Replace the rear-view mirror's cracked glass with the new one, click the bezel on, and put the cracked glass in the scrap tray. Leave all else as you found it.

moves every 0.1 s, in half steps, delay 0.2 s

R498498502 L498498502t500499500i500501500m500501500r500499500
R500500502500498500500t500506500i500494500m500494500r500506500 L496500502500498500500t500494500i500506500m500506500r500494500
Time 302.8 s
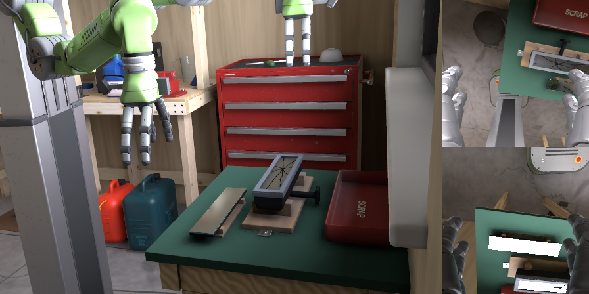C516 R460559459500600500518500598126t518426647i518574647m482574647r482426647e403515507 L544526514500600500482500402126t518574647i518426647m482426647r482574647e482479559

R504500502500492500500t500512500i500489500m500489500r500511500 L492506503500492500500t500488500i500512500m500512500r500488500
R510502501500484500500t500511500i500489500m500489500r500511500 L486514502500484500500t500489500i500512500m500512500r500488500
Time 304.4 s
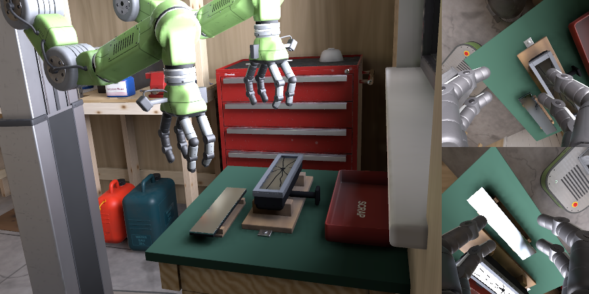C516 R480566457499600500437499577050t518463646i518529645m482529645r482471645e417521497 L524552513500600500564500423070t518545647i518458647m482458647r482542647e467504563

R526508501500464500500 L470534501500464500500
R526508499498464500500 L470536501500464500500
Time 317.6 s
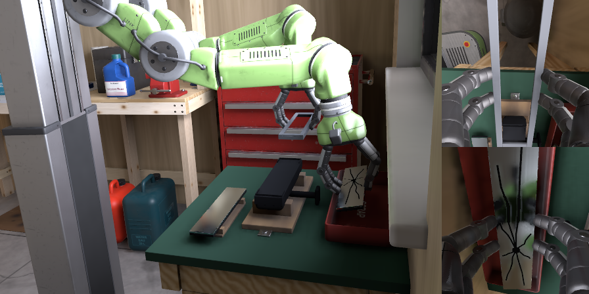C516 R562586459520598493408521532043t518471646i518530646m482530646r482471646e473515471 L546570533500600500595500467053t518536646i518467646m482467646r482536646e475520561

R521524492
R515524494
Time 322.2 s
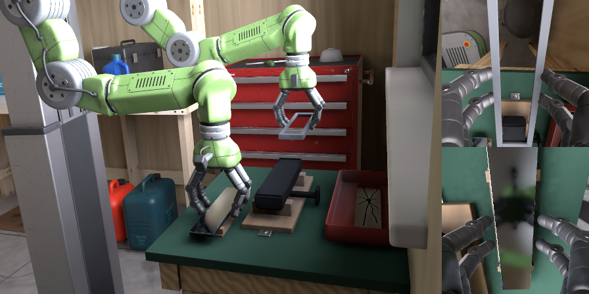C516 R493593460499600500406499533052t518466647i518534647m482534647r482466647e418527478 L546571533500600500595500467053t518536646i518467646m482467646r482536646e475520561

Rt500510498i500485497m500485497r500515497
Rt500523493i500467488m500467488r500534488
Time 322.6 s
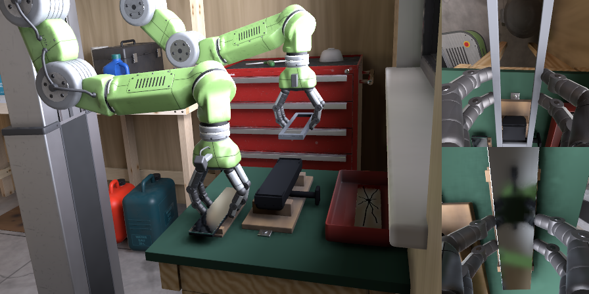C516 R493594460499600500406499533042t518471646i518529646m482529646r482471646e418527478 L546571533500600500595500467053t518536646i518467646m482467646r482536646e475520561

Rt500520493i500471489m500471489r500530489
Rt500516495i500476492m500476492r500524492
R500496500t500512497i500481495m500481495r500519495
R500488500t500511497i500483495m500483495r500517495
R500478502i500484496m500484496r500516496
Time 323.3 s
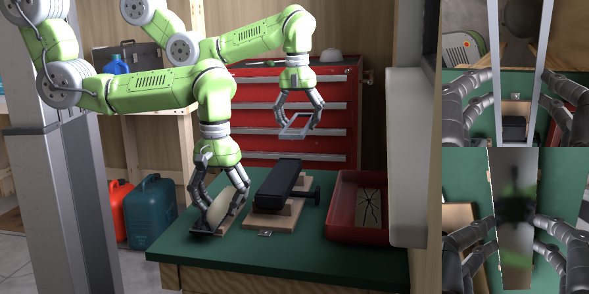C516 R493591460499600500406499533043t518471646i518529646m482529646r482470646e418527478 L546571533500600500595500467053t518536646i518467646m482467646r482536646e475520561

R526432513i500484496m500484496
R540434518500500502500t500512497i500483495m500482495r500518495
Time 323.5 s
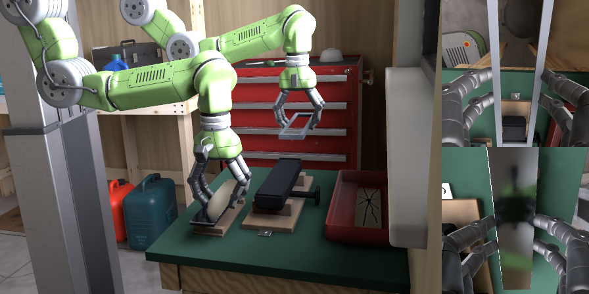C516 R494585460500600500406500533043t518470646i518529646m482529646r482470646e419526478 L546571533500600500595500467053t518536646i518467646m482467646r482536646e475520561

R559456528500500504500i500482495r500519495
R578478536500500504500
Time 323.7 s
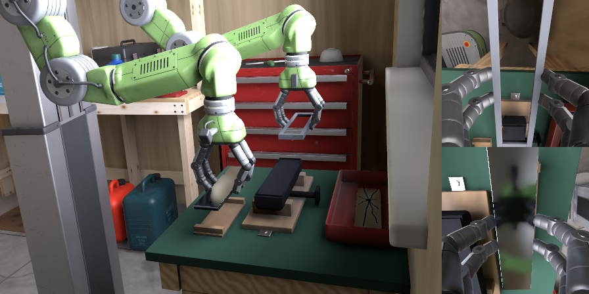C516 R499578462499600500406499533043t518470646i518529646m482529646r482470646e424524477 L546570533500600500595500467053t518536646i518467646m482467646r482536646e475520561

R589492540500500504500
R587496541500500504500r500518495
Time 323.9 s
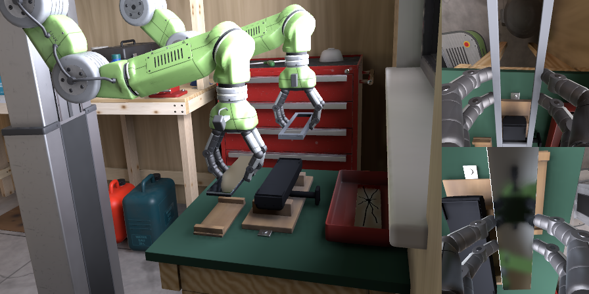C516 R507576466498600500406498533043t518470646i518529646m482529646r482471646e433523475 L546570533500600500595500467053t518536646i518467646m482467646r482536646e475520561

R574500536502500504500
R557504528502500502500
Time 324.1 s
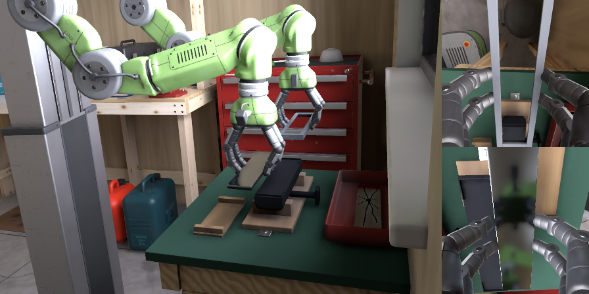C516 R517576470495600500406496533043t518470646i518529646m482529646r482471646e443522475 L546571533500600500595500467053t518536646i518467646m482467646r482536646e475520561

R532510517
R511516509
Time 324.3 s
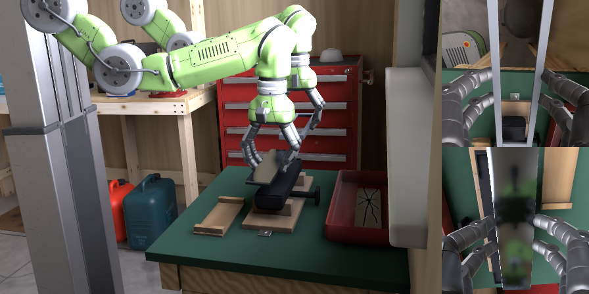C516 R524576474494600501406494533043t518470646i518529646m482529646r482471646e450520475 L546571533500600500595500467053t518536646i518467646m482467646r482536646e475520561

R500512502 Lt500460484i500555469m500555470r500444469
hold
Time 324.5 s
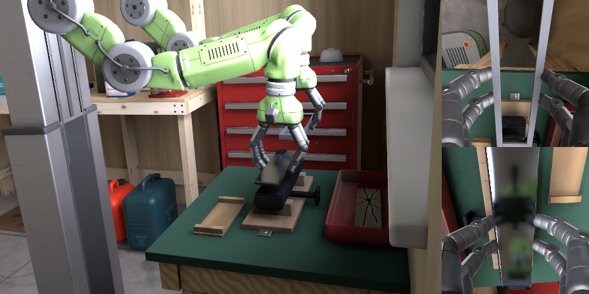C516 R525578475494600501406494533043t518470646i518529646m482529646r482470646e452520476 L546571533500600500595500467053t518536646i518467646m482467646r482536646e475520561

hold
hold
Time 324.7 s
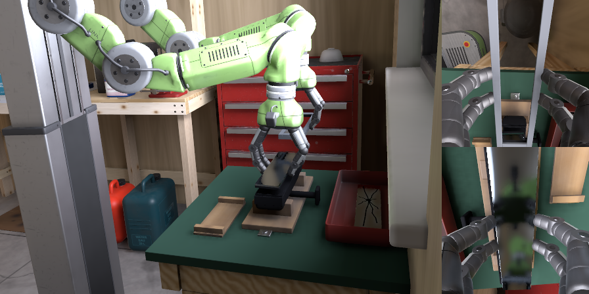C516 R525579475494600501406494533043t518470646i518529646m482529646r482470646e452521476 L546570533500600500595500467053t518536646i518467646m482467646r482536646e475520561

R498504500
R498510500
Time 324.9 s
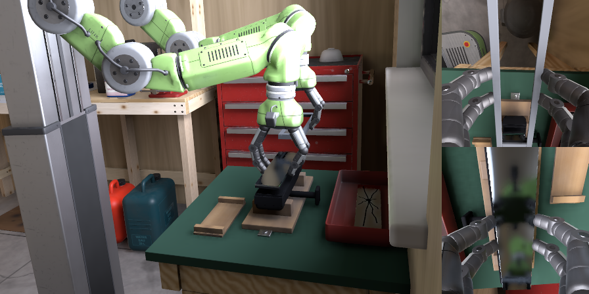C516 R526579474494600501406494533043t518470646i518529646m482529646r482471646e452521476 L546571533500600500595500467053t518536646i518467646m482467646r482536646e475520561

R498510500
R498508500
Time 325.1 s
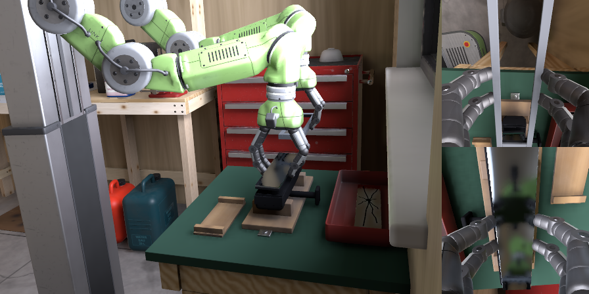C516 R526580474494600501406494533043t518470646i518529646m482529646r482470646e452521476 L546571533500600500595500467053t518536646i518467646m482467646r482536646e475520561

R498504502
R498504504
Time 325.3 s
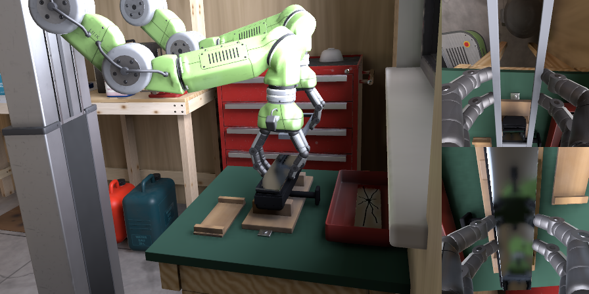C516 R526581474495600501406495533043t518471646i518529646m482529646r482471646e452521476 L546570533500600500595500467053t518536646i518467646m482467646r482536646e475520561

R501504506
R501504508502500500500
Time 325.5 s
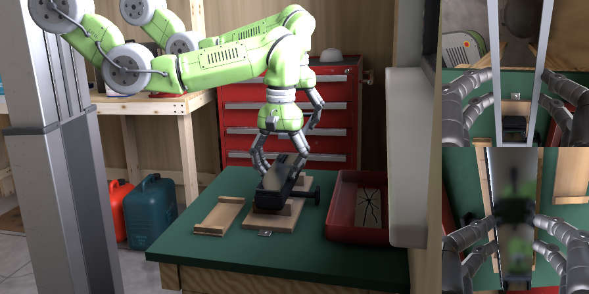C516 R526581475495600501406495533043t518471646i518529646m482529646r482471646e452521476 L546570533500600500595500467053t518536646i518467646m482467646r482536646e475520561

R500504504
R500504500
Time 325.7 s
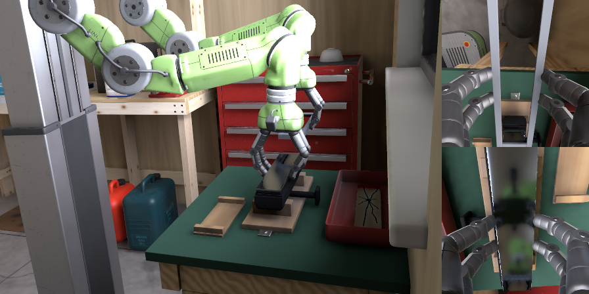C516 R526581475496600502406495533043t518471646i518529646m482529646r482471646e452521476 L546571533500600500595500467053t518536646i518467646m482467646r482536646e475520561

R502504498
R502502498
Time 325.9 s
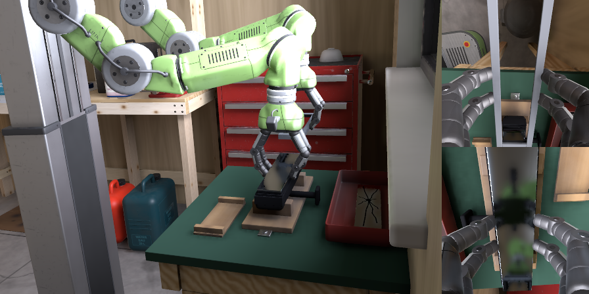C516 R526581475496600502406495533043t518471646i518529646m482529646r482471646e452521476 L546571533500600500595500467053t518536646i518467646m482467646r482536646e475520561

R498500498498500496500
R496502498495500491500
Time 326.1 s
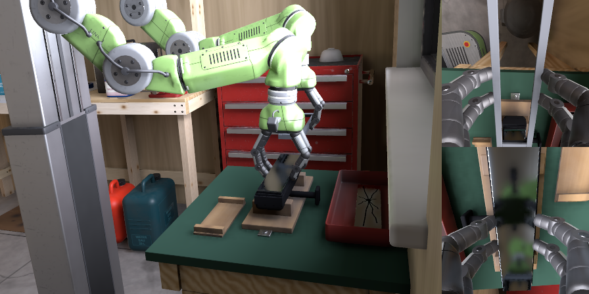C516 R527581475496600502406495533043t518471646i518530646m482530646r482471646e452521476 L546570533500600500595500467053t518536646i518467646m482467646r482536646e475520561

R496500498
R494500499
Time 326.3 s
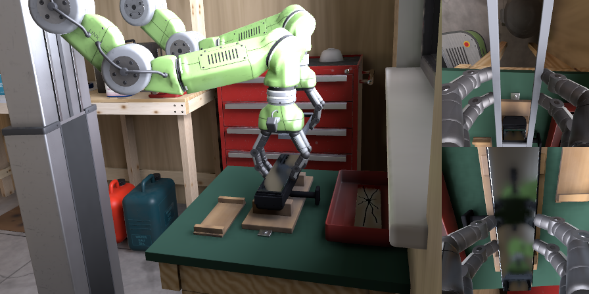C516 R527582475499600501406499533043t518471646i518530646m482530646r482471646e450522476 L546571534500600500595500467053t518536646i518467646m482467646r482536646e475520561

hold
R496500498
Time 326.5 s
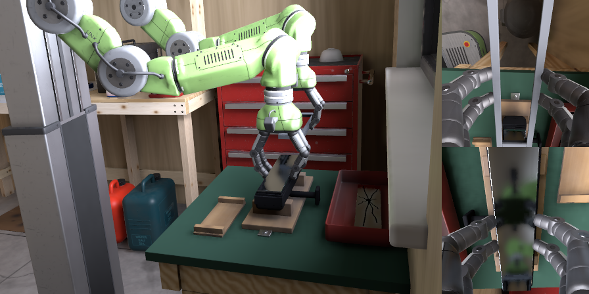C516 R526582475500600500406500533043t518471646i518530646m482529646r482471646e449522476 L546571533500600500595500467053t518536646i518467646m482467646r482536646e475520561

hold
hold
